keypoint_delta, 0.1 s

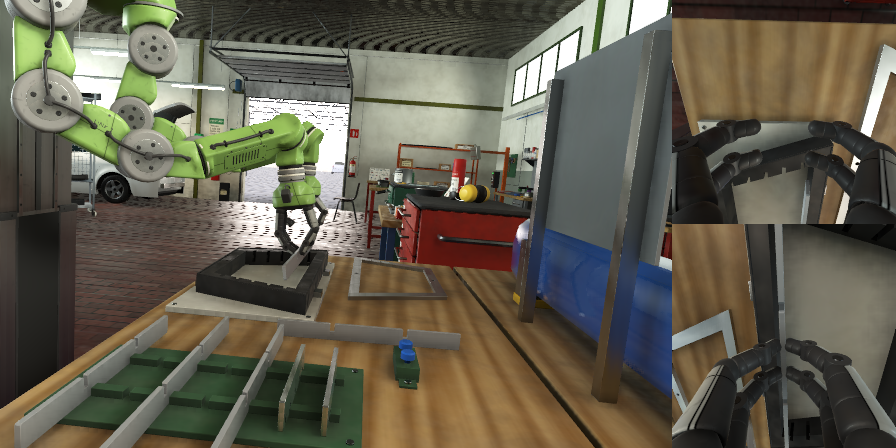R -68 194 1086, 17 98 -2, -98 17 8, 0, tips 18 -9 146, 18 8 146, -18 8 146, -18 -9 147. L -84 187 1389, 0 100 0, 100 0 -7, 46, tips 18 31 131, 18 -31 131, -18 -31 131, -18 31 131. Base. Camera 288, 1 12 99, 100 -8 0

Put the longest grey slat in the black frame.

R497501515498500501507499500t500513494i500481490m500481490r500520490 L500500500495500500504500499t500500500i500500500m500500500r500500500 B500500500
